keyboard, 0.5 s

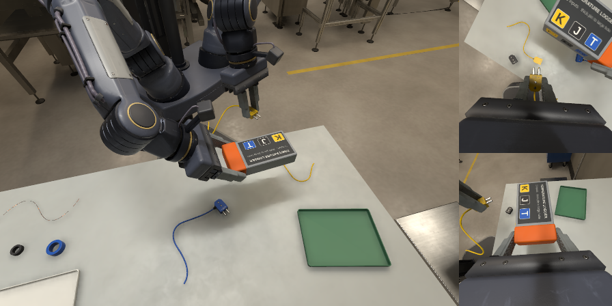R -1 391 286, 69 69 22, 31 0 -95, 79. L 48 384 444, 18 97 -19, -73 0 -69, 24. Camera 575, -1 79 62, 100 2 0

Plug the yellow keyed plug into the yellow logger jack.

R> d11 r24 w27 e2 l1 x10 L> d37 r24 w6 e22 x23
